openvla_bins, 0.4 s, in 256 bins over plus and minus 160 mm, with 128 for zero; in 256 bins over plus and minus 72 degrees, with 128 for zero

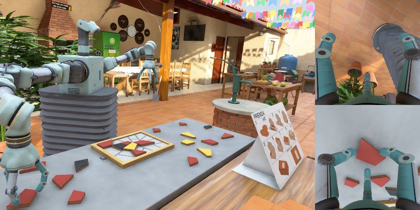R -394 254 644, -6 97 23, -11 -24 97, 63, tips 0 -40 147, 34 20 146, -34 20 147. L -67 -177 1606, -6 97 23, 19 23 -95, 142, tips 0 82 147, 71 -41 147, -71 -41 147. Base. Camera 454, 6 -97 -23

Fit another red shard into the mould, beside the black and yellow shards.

128 136 130 128 128 128 95 128 132 128 124 126 128 132 125 128 128 128 128 128 128 128 255 128 128 128 128 128 128 128 128 128 128 128 128
